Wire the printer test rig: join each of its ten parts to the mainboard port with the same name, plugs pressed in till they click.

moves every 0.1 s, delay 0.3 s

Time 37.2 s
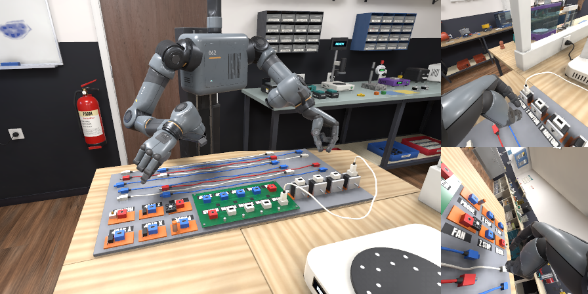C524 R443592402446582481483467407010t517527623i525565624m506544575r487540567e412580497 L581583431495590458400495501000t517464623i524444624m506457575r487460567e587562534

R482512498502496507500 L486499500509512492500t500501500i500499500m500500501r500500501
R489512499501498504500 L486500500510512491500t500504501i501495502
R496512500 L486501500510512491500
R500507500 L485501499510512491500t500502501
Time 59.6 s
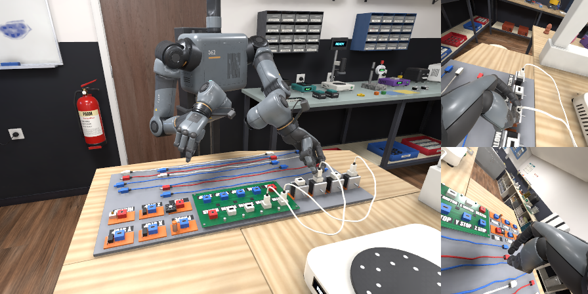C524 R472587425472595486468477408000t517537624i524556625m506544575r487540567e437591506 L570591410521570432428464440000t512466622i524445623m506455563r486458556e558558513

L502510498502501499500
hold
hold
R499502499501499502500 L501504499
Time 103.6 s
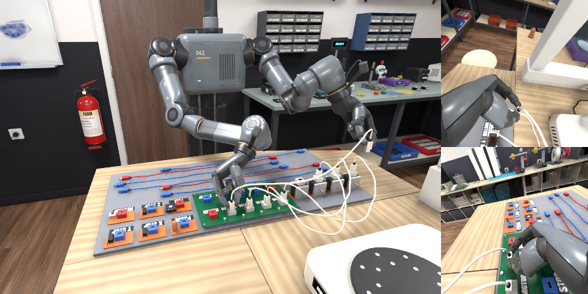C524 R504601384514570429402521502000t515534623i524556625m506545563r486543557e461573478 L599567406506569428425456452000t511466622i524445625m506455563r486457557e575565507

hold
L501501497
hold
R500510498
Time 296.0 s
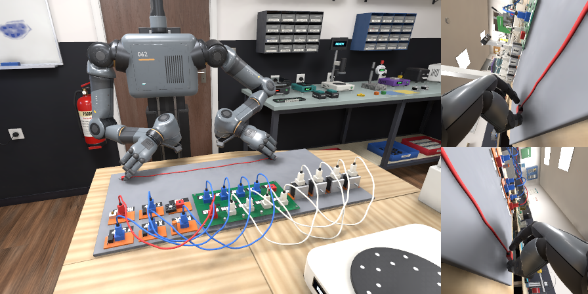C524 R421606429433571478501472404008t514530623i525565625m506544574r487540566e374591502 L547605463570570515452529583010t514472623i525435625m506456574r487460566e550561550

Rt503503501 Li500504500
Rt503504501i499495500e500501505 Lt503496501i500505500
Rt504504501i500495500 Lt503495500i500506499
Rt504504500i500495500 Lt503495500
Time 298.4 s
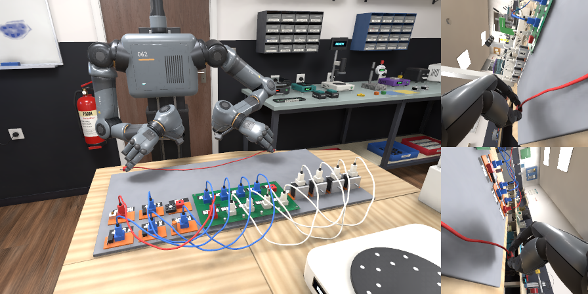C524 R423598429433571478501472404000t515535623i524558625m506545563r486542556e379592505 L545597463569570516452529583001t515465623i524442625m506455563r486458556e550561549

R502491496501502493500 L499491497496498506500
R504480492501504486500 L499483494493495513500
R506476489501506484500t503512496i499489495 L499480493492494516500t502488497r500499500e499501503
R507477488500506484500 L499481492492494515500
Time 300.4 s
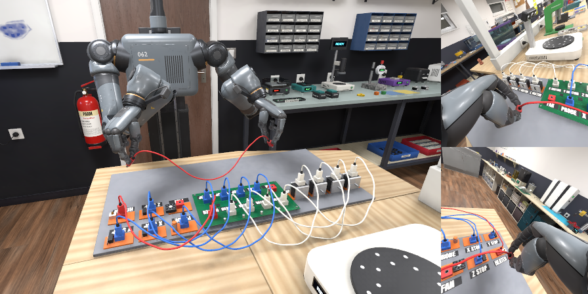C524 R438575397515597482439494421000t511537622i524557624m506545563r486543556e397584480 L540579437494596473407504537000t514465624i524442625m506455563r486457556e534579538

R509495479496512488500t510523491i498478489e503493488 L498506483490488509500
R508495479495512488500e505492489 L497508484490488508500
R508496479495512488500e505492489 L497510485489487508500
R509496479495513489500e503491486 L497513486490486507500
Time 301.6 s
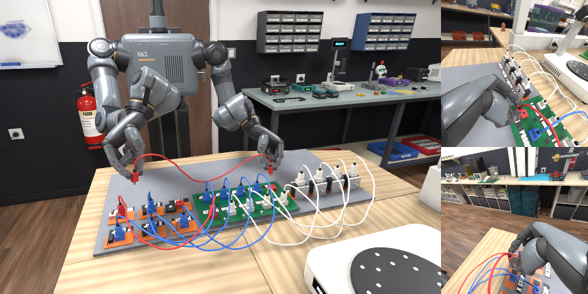C524 R451569367540574446409522464000t513536623i524557625m506545563r486543556e402571462 L537593417493571430403478488000t514465624i524442625m506455563r486457556e512590531

Rt504512496 Lt505488496i499511496
L500500500
hold
R500500499
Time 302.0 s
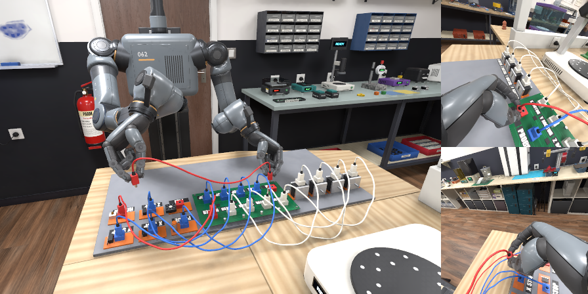C524 R452568364539571442408526470000t515535623i524558625m506545563r486543556e402568458 L537597416493571429403478487000t514465624i524442625m506455563r486457556e511590531

hold
hold
Rt503512497
hold
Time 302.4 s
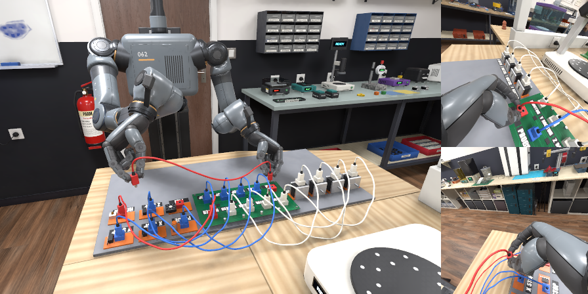C524 R452568364539571442408525470000t515535623i524558625m506545563r486543556e402568458 L537597416493571430403478487000t514465623i524442625m506455563r486457556e511590531

hold
hold
L500500499500500501500
L501500494500498502500
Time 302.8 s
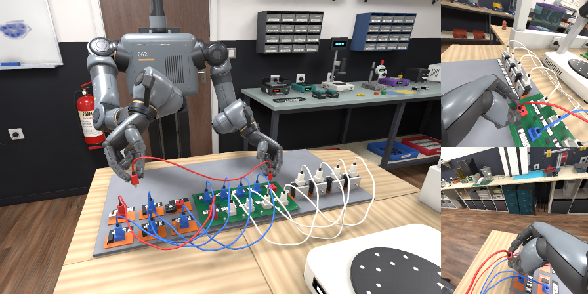C524 R452568364539571442408525470000t514535623i524558625m506545563r486543556e402568458 L537597416493571430403478487000t514465623i524442625m506455563r486457556e511590531

L502500489500497503500
R500500500 L502500489500497504500
L502501492500498503500
L501502495
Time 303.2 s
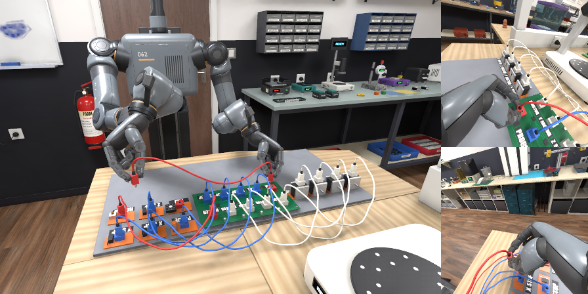C524 R452568364539571442408525470000t514535623i524558625m506545563r486543556e402568458 L537597414493570429404476485000t514465623i524442625m506455563r486457556e511590529

Rt502512496i499489496 L500503499
L500504500
L500505500
L501506500500500501500t503488497
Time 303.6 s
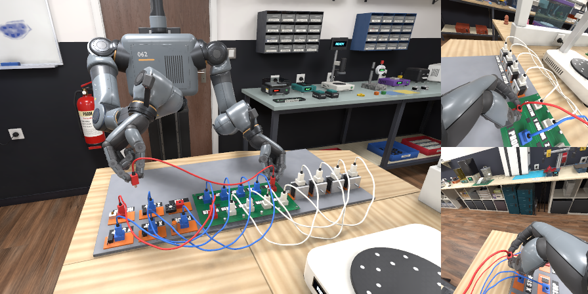C524 R452568364539571442408525470000t514535623i524558625m506545563r486543556e402568458 L538598411492570429405473483000t514465623i524442625m506455563r486457556e510590525

L501508499501500503500t503485495i499514494
Lt503483494i499516493
Lt504480493i499518492
Lt505477491i499520491
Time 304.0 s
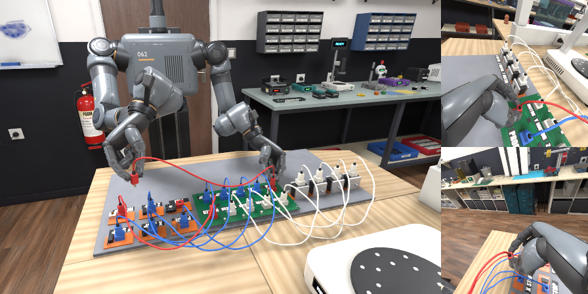C524 R452568364539571442408525470000t512536623i524558625m506545563r486543556e402568458 L538599411492570429406472483000t515465623i524442625m506455563r486457556e510590525

Lt505475490i498522490
Lt506474490i498523489
Rt505511497
Lt508475490
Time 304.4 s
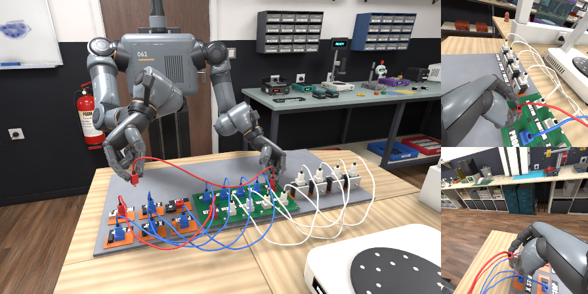C524 R452568364539571442408525470000t512536623i524558625m506545563r486543556e402568458 L538599411491570429406470483000t513464623i524443624m506455563r486457556e510590525

hold
hold
L501508498502500501500
L502511497504500503500
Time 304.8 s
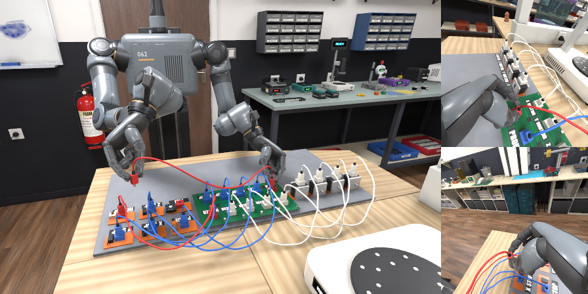C524 R452568364539571442408525470000t512536623i524558625m506545563r486543556e402568458 L538599411491570429406470483000t511464623i524444624m506455563r486457556e510590525

L502514498
L502514498502500502500t509475490e503500500
hold
L501511498502500500500
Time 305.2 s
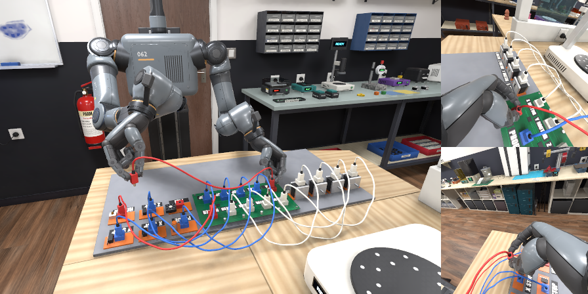C524 R451567365539571442408526470000t513536623i524558625m506545563r486543556e402568458 L538600411489571431407469483000t511464623i524444624m506455563r486457556e510590524

hold
hold
hold
hold
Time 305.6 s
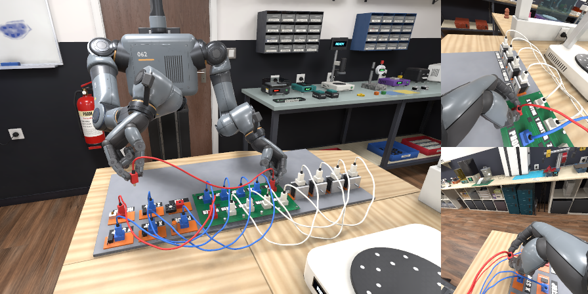C524 R451567365539571442408526470000t513536623i524558625m506545563r486543556e402568458 L538601411489571431407468483000t512464623i524444624m506455563r486457556e511590524

R506508508500499500500 L500505499
R511515520500497500500 L500500500t506481493i499517492
R515520529501495500500 L500499500t502494499i500506498
R516521534500495500500 L500500500t500501500i500500499
R515523536500495500500e493517521 L500500500t501502500i500499500
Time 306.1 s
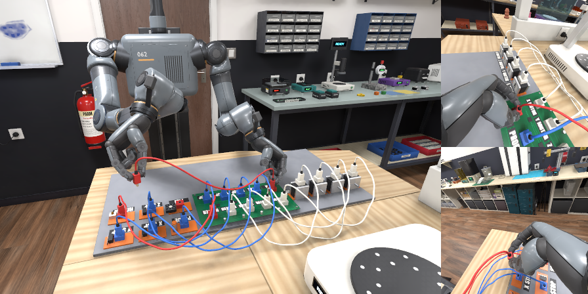C524 R452569366539571442408526469000t513536623i524558625m506545563r486543556e402569460 L538601411489571431407468483000t512464623i524444624m506455563r486457556e511590524

R515524535500494500500 L500500500t501502500i500499500
R515527533500494500500t505513496i499486495 L500499501t501502500i500498500
R514529531501495500500t505511497i499489496 L501497504t501506500i500495500m500501502r500501502
R511529526501496500500 L503490513500501499500t503506500i500493500m500501505r500501505
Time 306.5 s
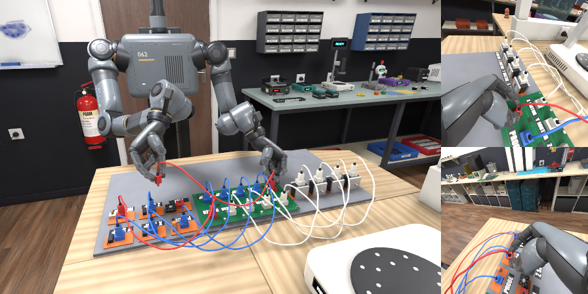C524 R460579382544571445411525462000t513536623i524558625m506545563r486543556e400577469 L538600411488572432407468482002t511467623i525442624m506455563r486457556e510590523

R508527519500497500500 L504484520501503499500t504504500i501495500m500500506r500501505
R505521512500498500500 L505484519504508497500m500500506r500501505
R503514507 L505487514506512495500t502500501m500500506r500501505
R501508503 L503493507504508496500i500500501m500501505r500501504
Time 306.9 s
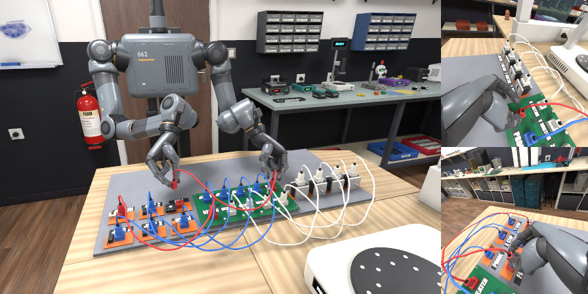C524 R465590394547571449414525456000t513536623i524558625m506545563r486543556e397583478 L539598413489572432407469483008t513472623i525437624m506456565r487458559e511590525

L501498502502503499500r500501503
hold
Lt501500500
R500500500
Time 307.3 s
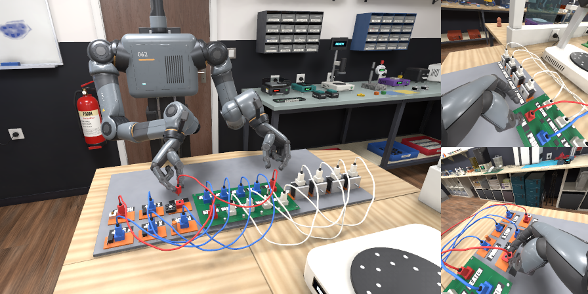C524 R467597398548571449415525455000t513536623i524558625m506545563r486543556e396585482 L541593420484577438403475493011t516473624i525434625m506456574r487459565e515589529

hold
R501500499
R502501493500502499500e502497494
R503502488500503498500
R503502488500503498500
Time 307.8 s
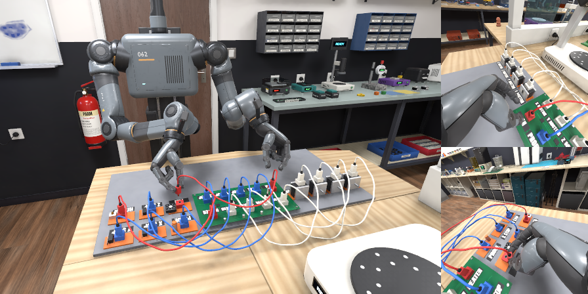C524 R467597397548572449415525455000t513536623i524558625m506545563r486543556e396585482 L541593420484577439404475494011t517473624i525435625m506456574r487460566e515589529

R503502491500503498500
R501502496 L500500501
R500503499
R499504500
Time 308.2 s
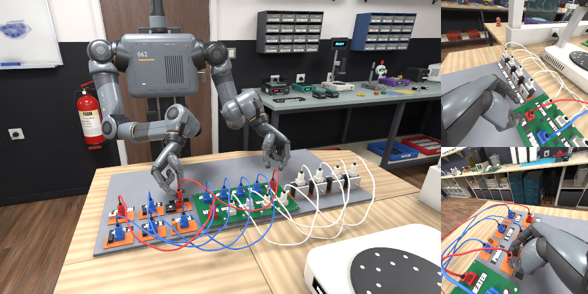C524 R468598393548570448413528458000t513536623i524558625m506545563r486543556e398584479 L541593420484577439404475493011t517473624i525435625m506456574r487460566e515589529

R500505500
R499507499501500499500
R499508499502500499500t504514496i499487495
Rt504517494i499484493
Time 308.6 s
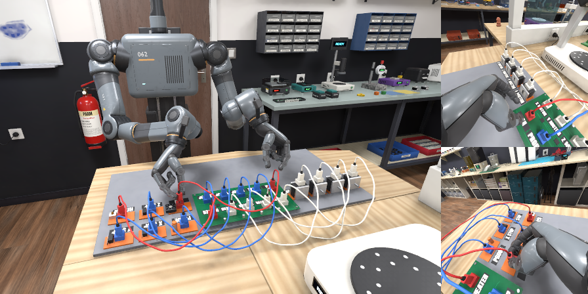C524 R468599392548570447413528459000t513535623i524558625m506545563r486543556e399583479 L541593420484577439404475494011t517473624i525435625m506456574r487460566e515589529

Rt504519493i499482492
Rt504522492i498480491
R501506498501500500500t505524490i498479490
Rt506525490i498478489
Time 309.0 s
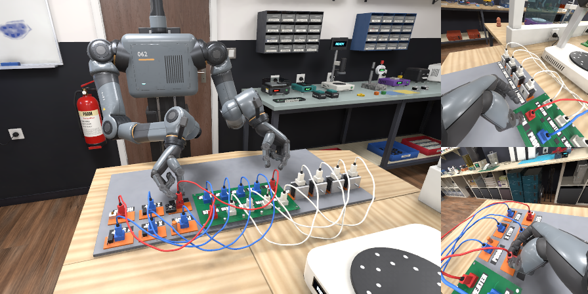C524 R468600392549570447414530459000t513535623i524557624m506545563r486543556e398583479 L541593420484577438404475494011t517473624i525435625m506456574r487460566e515589529

Rt508525490
R499505498
hold
R499506498
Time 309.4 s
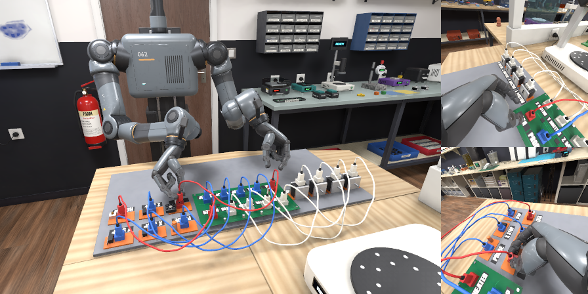C524 R469600392549570448414530459000t510537622i524556624m506545563r486543556e399583479 L541593420484577438404474494011t517473624i525435625m506456574r487460566e515589529

R499508497503500501500
R499511496505500501500
R499514496505500501500
R499516496
hold
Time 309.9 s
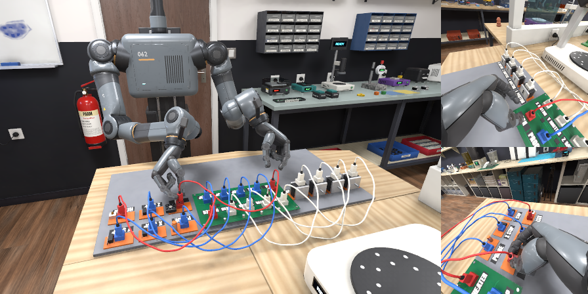C524 R469600392549571449414531459000t510536622i524556624m506545563r486543556e399583479 L541593421484577438404475494011t517473624i525435625m506456574r487460566e515589529

R500510498
hold
hold
R500504499 L499495502505504496500e510497499
R501500500t507518494i498484493 L498489507510508493500
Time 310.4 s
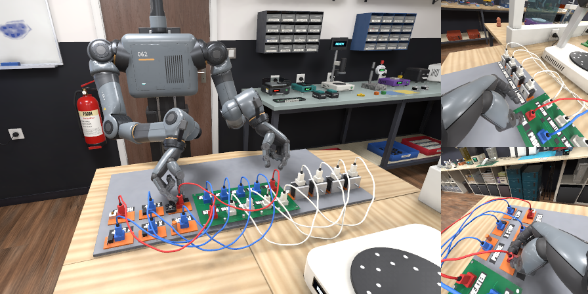C524 R468602392549572451414532460000t510536622i524555624m506545563r486543556e400583479 L541593421484577438404475494011t517473624i525435625m506456574r487460566e515589529

R501500500t503506499i500494498 L499487511512510492500
Rt500499500i500500499 L500487512512510492500
Rt500499500i500501500 L502488513512510492500
R501500500t500498500i500501500 L504489512512510492500
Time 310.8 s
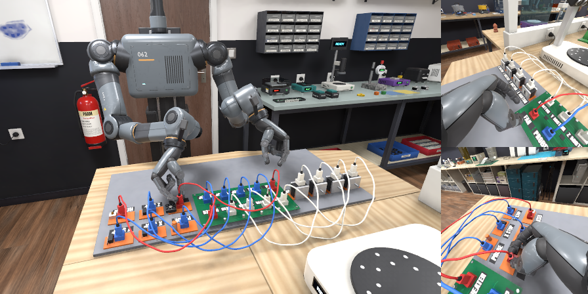C524 R469601392549573452414532461000t509536622i524556624m506545563r486543556e400583479 L540590423485584447402482499011t517473624i525435625m506456574r487460566e519588529

R500499501t501498500i500502500 L506490512512510491500
R497497503t502493500i500505500m500499502r500499502 L507491513512510491500
R489490509500499501500t505494500i501507500m500499505r500499505 L508492513512510492500
R482483515500497502500t505496501m500500506r500497506e483506506 L508492513512510492500
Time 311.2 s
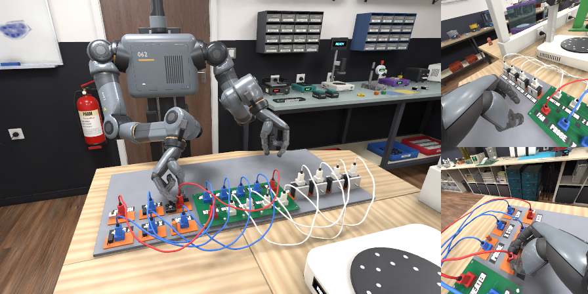C524 R469601392549573452414531461001t509534623i525558624m506545563r486543556e400583479 L541585429490593465401494512011t517473624i525435625m506456574r487460566e526585527

R475480515501493505500t504498501i500503501m500500506r500498506e474504500 L508492513512510492500
R470482512502488508500t503499501m500500506r500499505e464500490 L508493513512509492500
R466484507503486510500t502500500m500499505r500500504e459496485 L509494512512509492500
R464486503504486510500e463494488 L509494511512510492500
